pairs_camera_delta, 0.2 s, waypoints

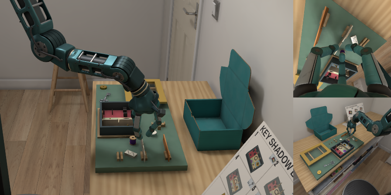R -14 118 1323, -5 89 46, -99 1 -12, 21, tips 0 -19 153, 16 9 152, -16 9 152. Base. Camera 803, 5 -89 -45

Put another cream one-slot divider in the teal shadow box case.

position x=-2 y=+15 z=+8 rotation rx=+0.0 ry=-0.1 rz=+0.0 thumb thumb_x=+0 thumb_y=-1 thumb_z=+0 index index_x=+0 index_y=+0 index_z=+0 middle middle_x=+0 middle_y=+0 middle_z=+0 | base forward=+0 left=+0 turn_left=+0.0
